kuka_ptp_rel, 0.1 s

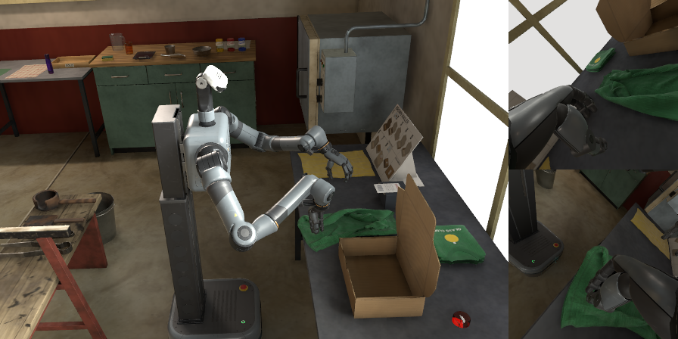R joints 19 49 -21 118 73 -94 -49, 470 -216 59, 2 -26 -97, -7 96 -26, 0, tips 16 41 123, 24 53 125, 6 52 125, -13 53 121. L joints 35 35 -36 110 33 -73 27, 611 68 133, 8 -4 -100, -89 46 -9, 52, tips 17 -12 124, 27 -81 125, 6 -81 125, -16 -81 121. Torso joints 632. Base. Camera 246 -1768 1210, -1 88 -48, 100 -2 -4

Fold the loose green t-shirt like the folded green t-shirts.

R: PTP_REL {A1 -0.76, A2 0.16, A3 1.33, A4 -1.04, A5 1.71, A6 0.42, A7 -2.26}
R: GRIP(38.7)
R: SET_thumb({thumb_x -0.1, thumb_y -9.9, thumb_z -1.1})
R: SET_index({index_x 1.0, index_y 8.6, index_z -1.7})
R: SET_middle({middle_x 0.0, middle_y 3.2, middle_z -1.9})
R: SET_ring({ring_x -0.1, ring_y 3.5, ring_z -1.1})
L: GRIP(51.9)
